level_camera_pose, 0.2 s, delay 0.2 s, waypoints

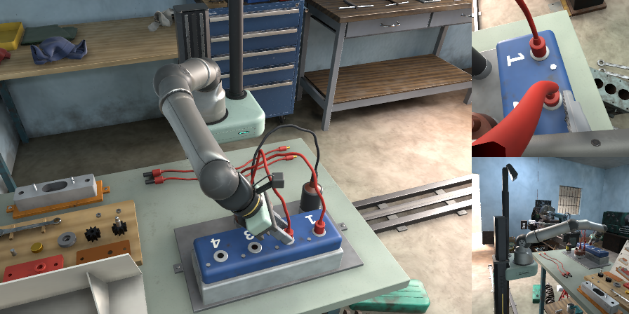R 105 669 586, 63 77 8, 13 0 -99, 31. Base. Camera 819, 0 61 79, 100 1 0
R526667396563577508513500401031 B500500500

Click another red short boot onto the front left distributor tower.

R507656396563577508513500401031
